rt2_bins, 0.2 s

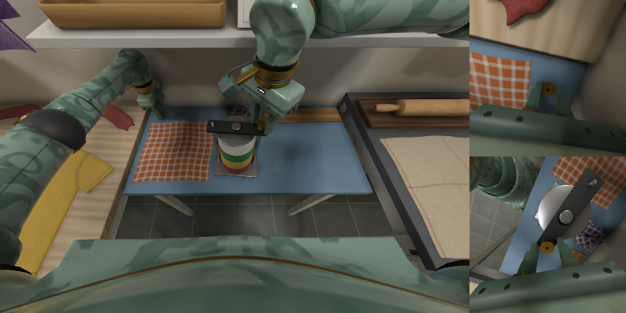R 409 -66 216, 1 0 -100, 75 66 1, 36. L 637 306 15, 0 0 -100, 100 -1 0, 24. Base. Camera 160 -1 505, 48 0 -88, -1 -100 0

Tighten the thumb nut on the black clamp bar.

0 128 128 128 128 128 199 171 128 128 128 128 128 128 222 128 128 128
